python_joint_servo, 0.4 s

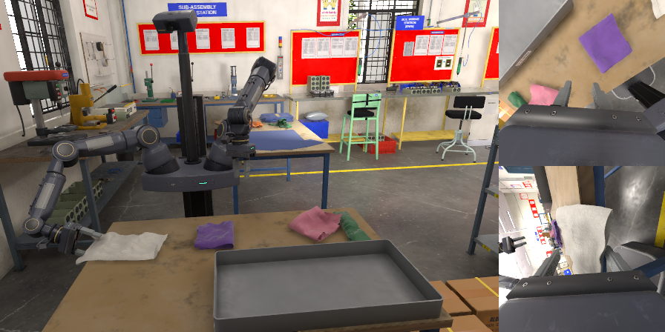R joints 57 76 27 56 11 81 -44, 477 -340 10, 9 92 -37, -4 -37 -93, 86. L joints 22 19 31 109 -38 55 -16, 441 225 248, 14 0 -99, -70 -71 -10, 40. Torso joints 579. Base. Camera 1581 164 665, -95 7 -32, 9 100 -3
right.servo_j([1.003, 1.332, 0.465, 0.975, 0.200, 1.417, -0.761])
right.gripper.move(0.086)
left.servo_j([0.377, 0.331, 0.543, 1.910, -0.669, 0.960, -0.272])
left.gripper.move(0.040)
torso.move(0.579)
base.move(0.000, 0.000, 0.000)

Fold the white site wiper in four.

right.servo_j([1.007, 1.308, 0.467, 0.979, 0.204, 1.436, -0.751])
